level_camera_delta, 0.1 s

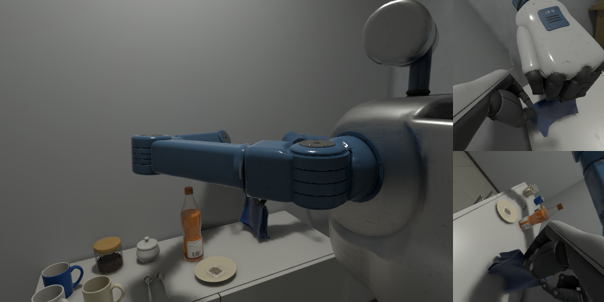R 119 458 1126, -14 94 30, -92 0 -40, 0, tips 22 56 175, 23 78 177, 9 64 89, -15 61 80, -31 59 72. L 85 457 1215, 3 100 -6, -91 0 -41, 0, tips 22 -57 175, 23 -80 177, 9 -64 89, -14 -61 80, -31 -59 72. Camera 636, -1 21 98, 100 5 0

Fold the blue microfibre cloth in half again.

R500500500t504534485i506468484m500500500r500500500l501500500 L500500500t504465484i506534484m500500500r500500499l501500500
